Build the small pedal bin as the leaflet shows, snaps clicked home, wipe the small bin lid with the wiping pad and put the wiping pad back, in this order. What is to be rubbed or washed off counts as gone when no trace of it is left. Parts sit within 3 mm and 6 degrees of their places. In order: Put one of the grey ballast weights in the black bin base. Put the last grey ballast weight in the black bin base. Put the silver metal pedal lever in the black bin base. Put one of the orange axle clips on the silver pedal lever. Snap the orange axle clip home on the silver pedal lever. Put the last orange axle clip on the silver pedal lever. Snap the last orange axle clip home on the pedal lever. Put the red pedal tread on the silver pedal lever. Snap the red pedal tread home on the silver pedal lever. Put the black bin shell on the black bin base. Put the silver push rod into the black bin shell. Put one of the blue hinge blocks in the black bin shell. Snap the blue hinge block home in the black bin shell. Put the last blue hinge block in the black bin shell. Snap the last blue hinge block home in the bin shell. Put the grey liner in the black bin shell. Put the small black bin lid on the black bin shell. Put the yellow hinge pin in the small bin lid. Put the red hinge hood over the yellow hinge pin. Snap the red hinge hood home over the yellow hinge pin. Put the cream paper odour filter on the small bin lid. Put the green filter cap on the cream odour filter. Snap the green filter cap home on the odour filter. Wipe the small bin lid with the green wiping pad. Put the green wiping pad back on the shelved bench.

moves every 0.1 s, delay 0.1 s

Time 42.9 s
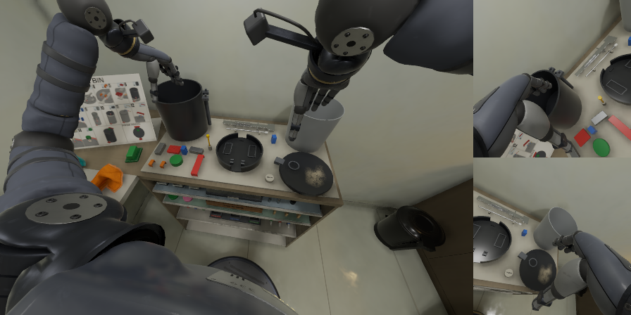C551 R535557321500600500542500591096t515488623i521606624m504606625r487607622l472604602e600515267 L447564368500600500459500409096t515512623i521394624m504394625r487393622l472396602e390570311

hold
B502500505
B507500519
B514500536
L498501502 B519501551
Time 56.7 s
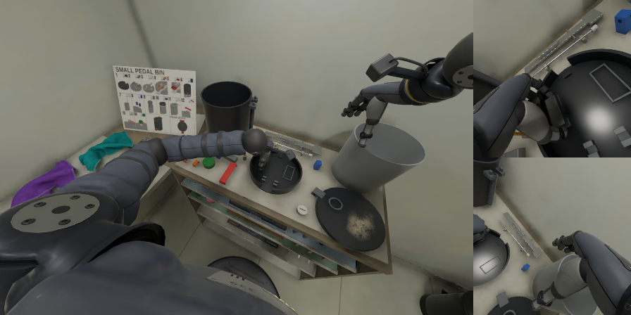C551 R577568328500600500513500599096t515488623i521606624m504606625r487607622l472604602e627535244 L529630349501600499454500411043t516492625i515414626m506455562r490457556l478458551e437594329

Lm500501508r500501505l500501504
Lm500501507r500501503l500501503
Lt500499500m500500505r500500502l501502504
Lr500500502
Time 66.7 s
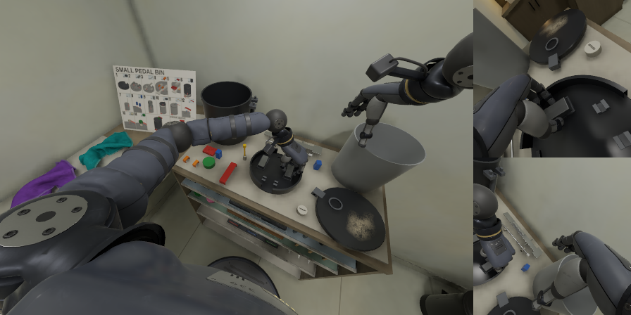C551 R577568328500600500513500599096t515488623i521606624m504606625r487607622l472604602e627535244 L553630336499600500411499546017t515476624i515432626m507455563r490459556l478458551e456584335

Li500499500m500500506l500501503
Li500499500m500500506r500500505l500500502
Lm500500506r500499503l500500502
Lm500500502r500500502
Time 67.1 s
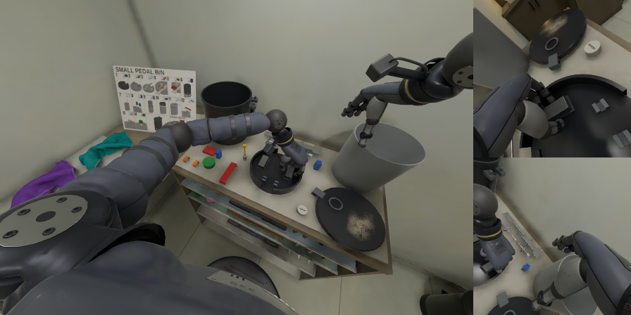C551 R577568328500600500513500599096t515488623i521606624m504606625r487607622l472604602e627535244 L553631336499600500411499546020t515478624i515428625m507456570r490460563l478460556e456584335

L500495500m500500502r500500502
L500489500l501500502
L500486500i500501500
L500486499
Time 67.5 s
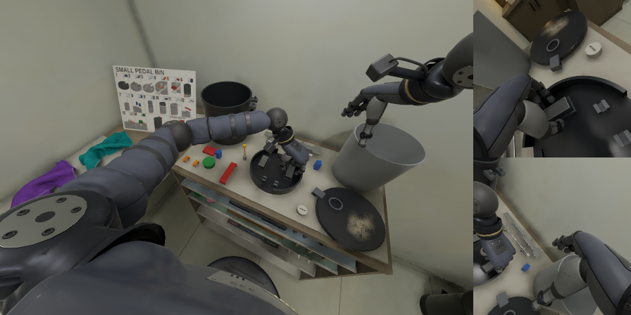C551 R577568328500600500513500599096t515488623i521606624m504606625r487607622l472604602e627535244 L553628336499600501411499546021t515478624i515428625m507457573r490460566l478460558e456583335

L500490500l500501501
hold
hold
hold
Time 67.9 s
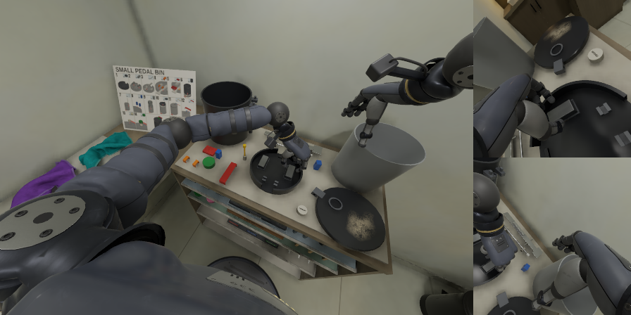C551 R577568328500600500513500599096t515488623i521606624m504606625r487607622l472604602e627535244 L553624336499600501411499546020t515478624i515429625m507457574r490460566l478461560e456581336

Lt500501501i500498501m499500502
Lt499509502i501489502m499499514
Lt499521501i503477501m498483537
Lt500529499i507472499m498459548
Lt500526497i505478497m499445536
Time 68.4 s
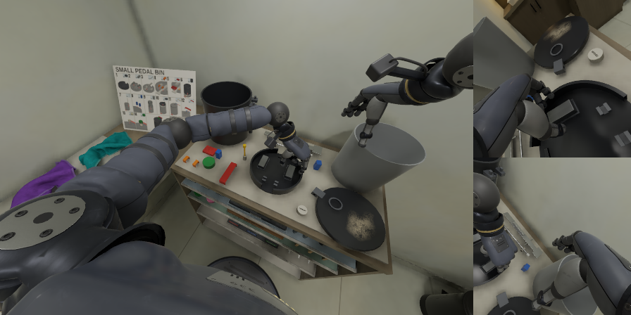C551 R577568328500600500513500599096t515488623i521606624m504606625r487607622l472604602e627535244 L553624336499600501411499546042t515491626i517416628m505451599r490460566l478461560e456581336

L501500498499500500500i504481496m502453516
Li504488497m502472502
Li503494498m502487499
Lt501500500i502498499m501499499
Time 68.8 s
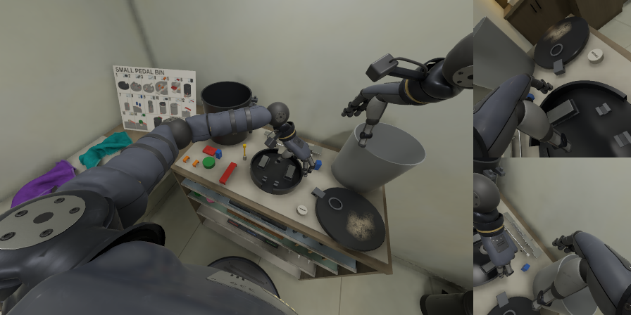C551 R577568328500600500513500599096t515488623i521606624m504606625r487607622l472604602e626535244 L553624336499600500411499546096t515512623i523397625m506395625r490460566l478461560e456581336

L495498506500496500500t500492501i501508500m500511500
L490496513500490500500t500485501i500510500m500513500
L487495518500485500500t500485501m500513500
L485495521501483500500t500488500i500509499m500512500
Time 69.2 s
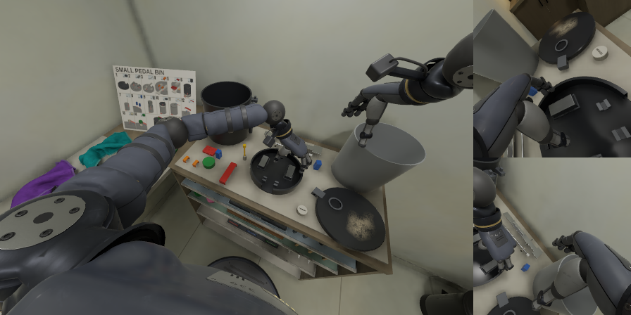C551 R577568328500600500513500599096t515488623i521606624m504606625r487607622l472604602e627535244 L550623340499600500407499536080t515501624i523406626m506405625r490460566l478461560e453581336

L485495522501482500500t500487500i500511500m500512500
L486495522500482500500t500486500i500512500m500512500
L488495522500482500500t500488500i500512500m500512500e485493501
L490496523500482500500t500499500i500501500m500501500e488492501
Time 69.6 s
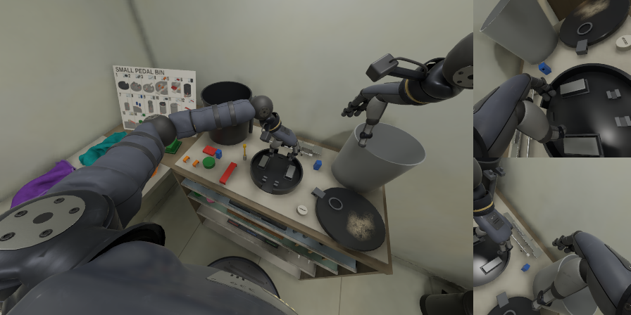C551 R577568328500600500513500599096t515488623i521606624m504606625r487607622l472604602e627535244 L544621349499600500400499509052t515486624i523418625m506420625r490460566l478461560e445579336

L492496524500482500500t501492499i500504500m500504499r500500498l501499498
L495496524501483500500t500498500i500505500m500503500r500501500l501500500
L497498524501483500500t500497500i500505500r500500501
L500499525500482500500t500499500i500501500m500501500r500500501l500500501
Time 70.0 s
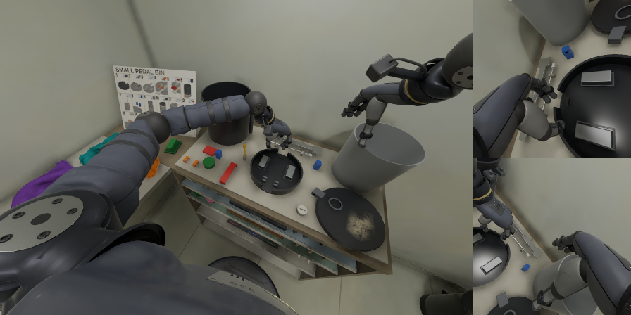C551 R577568328500600500513500599096t515488623i521606624m504606625r487607622l472604602e627535244 L541620360499600500402499482040t515480624i523425625m506425625r490460565l479461559e441576337

L504499524500482500500t501488498i500505499m500504499r500499498l500499498
L508499523501482500500t500501500i500501500m500500501r500500499l500499500
L512500521501482500500t500495499i500504499m500504499r500500499l500500499
L514500518501483500500t499506501i500499501m500499501r500500501l500501501
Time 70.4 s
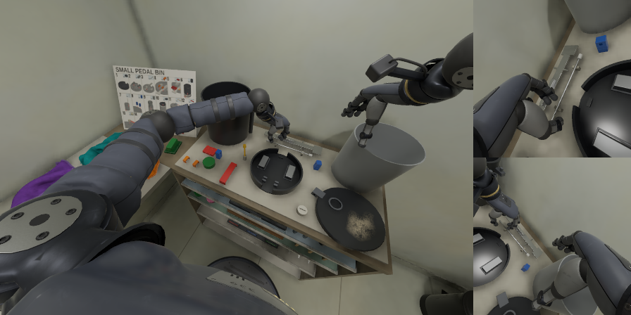C551 R577568328500600500513500599096t515488623i521606624m504606625r487607622l472604602e627535244 L543619371499600500411499455033t516476624i523428625m506428625r490460565l479460559e444576337

L517499515501483500500i500499500m500499500
L519499512500482500500
L521500509500482500500
L523500507501482500500
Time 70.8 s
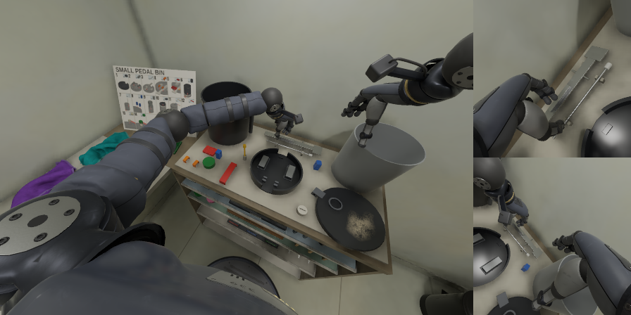C551 R577568328500600500513500599096t515488623i521606624m504606625r487607622l472604602e627535244 L551619377500600499426499433037t515480624i523427625m506427625r490460566l479461559e455575337

L525501505501482500500e533495497
L526501504501483500500
L523506502501486500500
L516514501500489500500
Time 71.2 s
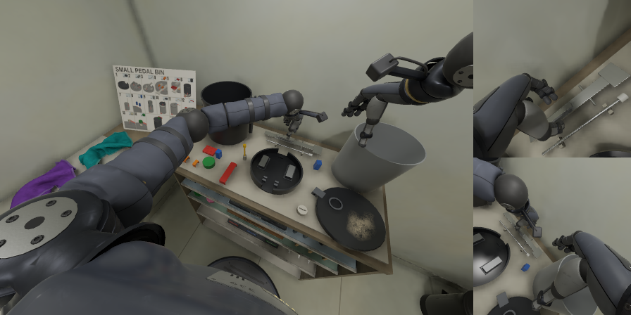C551 R577568328500600500513500599096t515488623i521606624m504606625r487607622l472604602e627535244 L562620379499600500446500416038t515480624i523427625m506427625r490460566l479461559e469573336

L508514501500494500500
L502507500
hold
hold
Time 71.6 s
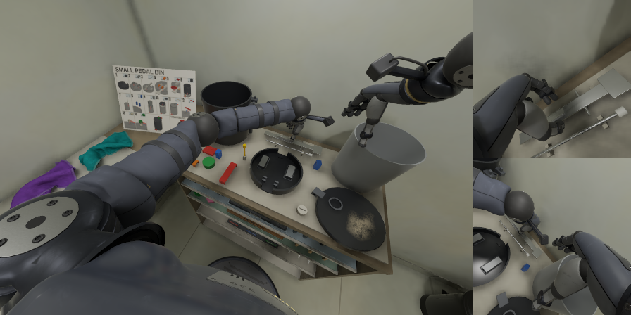C551 R577568328500600500513500599096t515488623i521606624m504606625r487607622l472604602e627535244 L565624380499600500453500412038t515480624i523427625m506427625r490460566l479461559e477575333

L500501500
L500510501500499499500
L500519501
L500518501
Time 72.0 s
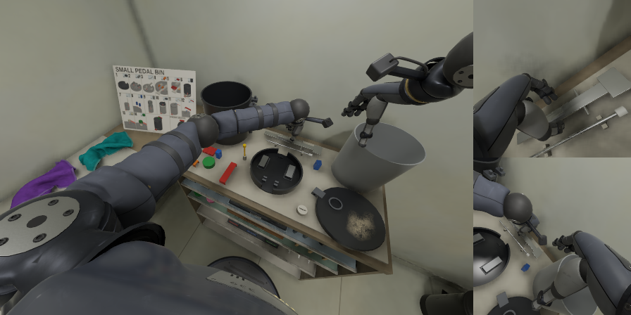C551 R577568328500600500513500599096t515488623i521606624m504606625r487607622l472604602e627535244 L565627380500600500454500411038t515480624i523427625m506427625r490460566l479461559e476576333

L500512500
L500506500
L500502500
hold
